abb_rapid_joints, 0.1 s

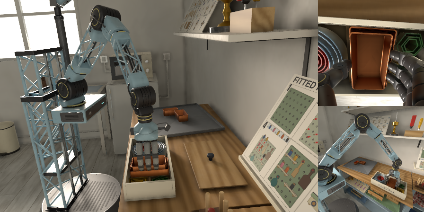R joints 23 39 -21 102 19 41 25, 588 -430 79, 1 -3 -100, 19 -98 3, 82, tips 0 -56 176, 30 49 178, 0 49 178, -30 49 178. Torso joints 428. Camera 789 -1322 604, -15 94 -30, 99 14 -6
MoveAbsJ [23.3,39.5,-20.9,101.5,18.7,40.8,25.5], vmax, fine, tool0;
g_MoveTo 81.9;
Set_thumb [0.0,-56.0,175.8];
Set_index [30.3,49.3,177.8];
Set_middle [0.0,49.2,177.7];
Set_ring [-30.3,49.2,177.5];
Set_torso [428.3];

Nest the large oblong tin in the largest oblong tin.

MoveAbsJ [23.5,39.3,-20.7,101.2,18.8,41.5,25.3], vmax, fine, tool0;
g_MoveTo 82.3;
Set_index [30.3,50.1,177.8];
Set_middle [0.0,50.1,177.7];
Set_ring [-30.3,50.1,177.5];
